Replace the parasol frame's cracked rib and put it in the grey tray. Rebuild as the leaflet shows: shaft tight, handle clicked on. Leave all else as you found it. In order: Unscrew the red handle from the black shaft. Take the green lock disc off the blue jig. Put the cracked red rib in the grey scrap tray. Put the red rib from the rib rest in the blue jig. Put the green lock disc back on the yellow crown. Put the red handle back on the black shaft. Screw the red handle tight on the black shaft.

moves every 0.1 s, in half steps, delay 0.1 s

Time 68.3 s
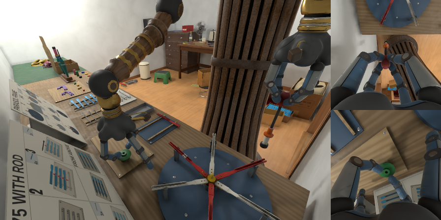C532 R453605352501600500444500417028t500476662i636500666m501523662r370500670e503493433 L586555353500600500400500503019t500518678i519500678m500480679r481500679e667502417

R539428538500530500500i508500493r486500490
R555440553502542500500i505500496r492500493
R553458550502538500500i505500496m499500500r495500496
R535474534502528500500i505500496
R516488517502514500500
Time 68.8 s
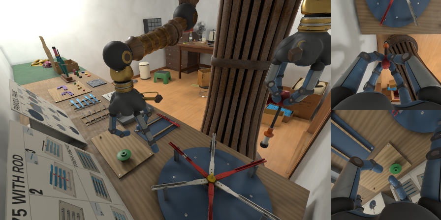C532 R464591363500600499422500438028t500476663i644500659m500524663r355500658e520501448 L586555354500600500400500503019t500518678i519500678m500480679r481500679e667502417

R505496505
Ri501500499
hold
hold
Rt500497503i499500501m500503503r501500501
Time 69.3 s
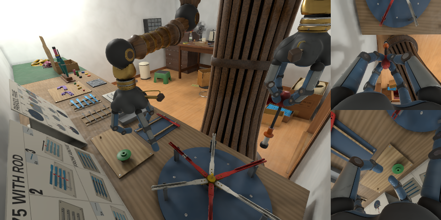C532 R464591363500600500421500439028t500476663i646500658m500524663r354500658e521501449 L586555353500600500400500503019t500518678i519500678m500480679r481500679e667502417

Rt500481513i492500507m500519513r508500507
Rt500451519i479500514m500545519r521500514
Rt500438515i470500518m500566514r527500517
Rt500443503i473500514m500561504r527500514
Rt500461496i484500507m500541497r517500507
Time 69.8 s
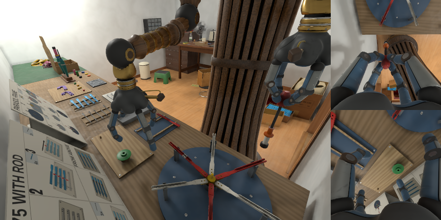C532 R464591363500600500421500439159t500410683i617500676m500588683r381500676e521501449 L586555353500600500400500503019t500518678i519500678m500480679r481500679e667502417

Rm500521496
hold
hold
R515498494500506502500t500510499i495500500m500496499r505500500 Lt500486493m501523488
R533498485502514502500t500513500i489500500m500490500r511500500
